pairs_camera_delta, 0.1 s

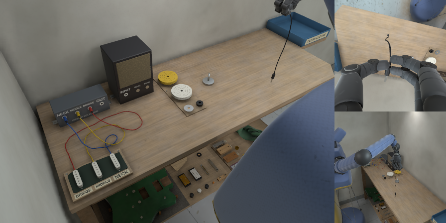R 485 -408 1033, -6 64 77, -78 45 -43, 0, tips 0 -14 158, 15 9 159, -15 10 161. Base. Camera 821, 0 -70 -71

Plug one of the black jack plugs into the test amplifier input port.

position x=-20 y=-24 z=-40 rotation rx=-0.2 ry=-1.1 rz=-1.0 grip=-1 thumb thumb_x=+0 thumb_y=+4 thumb_z=-2 index index_x=+0 index_y=-1 index_z=-1 middle middle_x=+0 middle_y=-4 middle_z=-2 | base forward=+0 left=+0 turn_left=+0.0
